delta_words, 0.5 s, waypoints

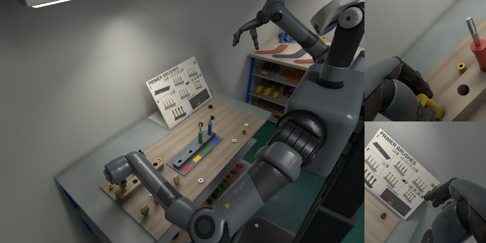R 294 448 1147, 0 100 0, -81 0 58, 96, tips 17 -13 122, 29 106 123, 6 107 125, -18 107 121. L -295 777 582, 1 100 1, 62 0 -78, 15, tips 17 -31 124, 25 -62 125, 6 -63 125, -13 -40 67. Camera 875, -4 63 78, 100 6 0

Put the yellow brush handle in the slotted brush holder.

R right 0 L right 8 up 45 away 3 close 15t501484495i500507498m500507497r500500498
